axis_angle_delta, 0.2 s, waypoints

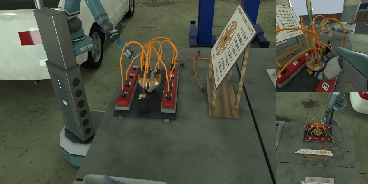R 85 -546 1039, 50 -42 -76, -69 -72 -6, 17, tips 15 24 125, 15 69 125, 6 44 74. Base. Camera -853 -1511 1660, 59 60 -55, 68 -73 -7

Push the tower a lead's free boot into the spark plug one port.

position: 6.0 1.1 2.8; rotation: 0.08 0.19 0.98 7.7; thumb: 0.0 0.1 -0.1; index: 0.0 0.0 -0.1; middle: 0.0 0.0 0.0
base: 0.0 0.0 0.0
